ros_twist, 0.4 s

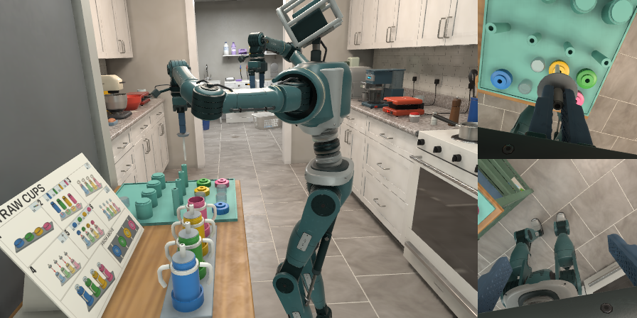R 316 -156 371, 0 0 -100, 0 -100 0, 110. L 444 287 273, 1 0 -100, 48 -88 0, 11. Base. Camera -205 1281 522, 38 -87 -30, -92 -39 -3

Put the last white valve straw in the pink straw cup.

right_twist: {linear: {x: 0.000, y: 0.000, z: 0.000}, angular: {x: 0.00, y: 0.00, z: 0.00}}
right_gripper: {position: 0.110}
left_twist: {linear: {x: -0.146, y: 0.191, z: 0.010}, angular: {x: 0.00, y: 0.00, z: 0.00}}
left_gripper: {position: 0.000}
cmd_vel: {linear: {x: 0.000, y: 0.000}, angular: {z: 0.000}}
